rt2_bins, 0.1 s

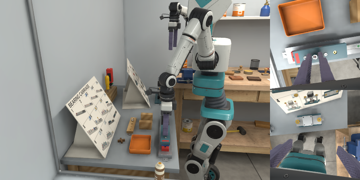R 302 -38 387, 0 0 -100, 0 -100 0, 128. L 189 575 79, 0 0 -100, 23 -97 0, 20. Base. Camera -16 1461 623, 35 -87 -34, -93 -37 -2

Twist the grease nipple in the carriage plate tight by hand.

0 128 128 128 128 128 128 0 128 128 128 128 128 132 255 128 128 128
